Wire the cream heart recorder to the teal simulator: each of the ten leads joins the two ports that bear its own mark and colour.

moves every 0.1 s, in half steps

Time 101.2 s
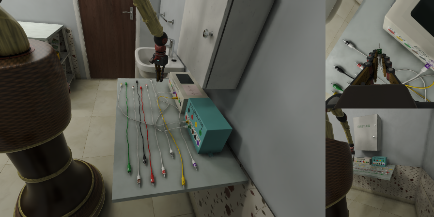C537 R509629510509599511579500438011e445484456

R514480450498592501500
R513486456498580501500
R514494463500566500500
R519508476500546500500
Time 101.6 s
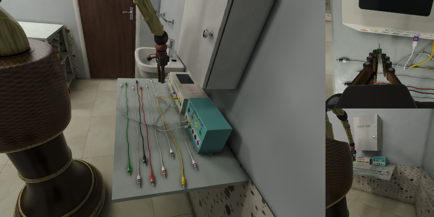C537 R512627501513599504530500404011e445481454

R524520488500530500500
R525526495500514500500
R520524499500506500500
R512512498
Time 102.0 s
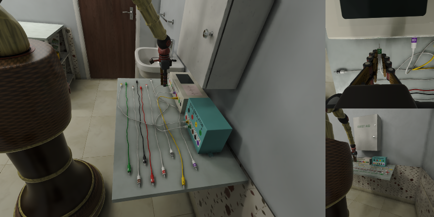C537 R517632500513599502520500402011e448487454

hold
hold
hold
hold
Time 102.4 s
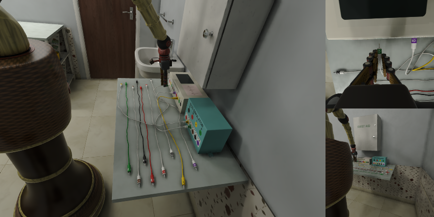C537 R517632500513599503520500402011e448488454

hold
R502496499
R506494501
R508494501
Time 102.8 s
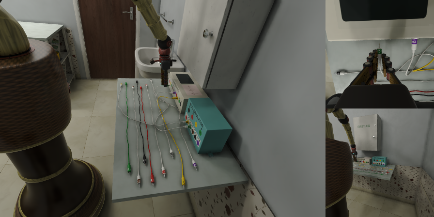C537 R518632501513599503520500402011e448488454

R510496500
R509496498
R510494500
R510494500
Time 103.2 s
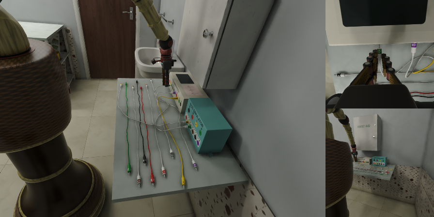C537 R520632501513599503520500402011e449490454

R510494500500500497500
R507496499
R508496501
R513494503
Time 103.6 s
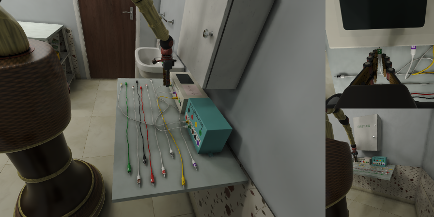C537 R521632501514599502520499402011e449491454

R515492503
R514490504503498497500
R514488504
R515486506503500495500
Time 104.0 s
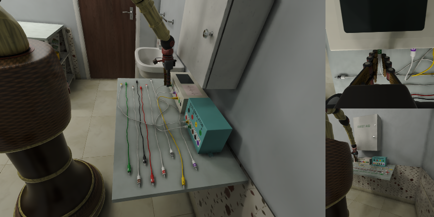C537 R522632501513599503521500402011e450492454

R519484508503500495500
R519484508
hold
hold
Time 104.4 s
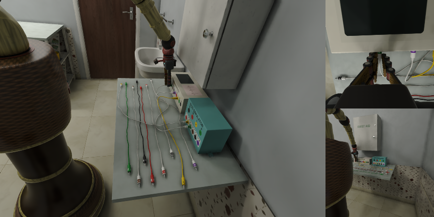C537 R524632502513599503520500402011e450492454

hold
R503492500500500497500
R496498495500500500500
R493498495
hold
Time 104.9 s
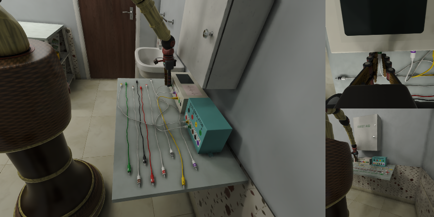C537 R524632502514599503520500402011e450492454

R495498497498500501500
hold
hold
hold
